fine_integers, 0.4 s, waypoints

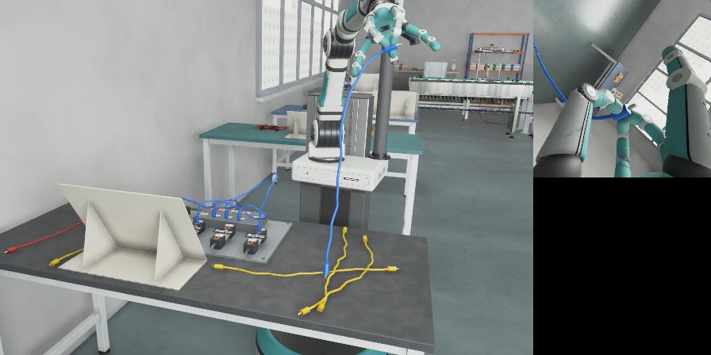R 693 333 1491, 79 33 -52, 59 -18 79, 11, tips 0 -13 131, 89 -29 145, 7 11 132, -7 12 132, -90 -29 145. Base. Camera 1741 521 1499, -87 -40 -29, -43 91 1
69293,33333,149053,17441,17283,12787,1056,0,-1280,13109,8916,-2915,14516,658,1139,13199,-722,1187,13188,-9045,-2939,14498,0,0,0

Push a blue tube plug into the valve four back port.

69467,33472,148956,17437,17284,12779,0,0,129,11995,8960,-2927,14509,-44,-166,12179,27,64,12169,-9017,-2921,14514,-1441,-1109,0
